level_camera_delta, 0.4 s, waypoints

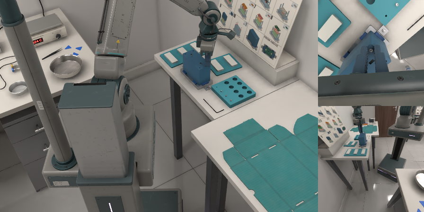R 136 986 1234, 0 100 0, -23 0 -97, 12. Base. Camera 1899, -4 70 71, 100 6 0

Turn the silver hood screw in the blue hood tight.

R500500500500438500500 B500500500
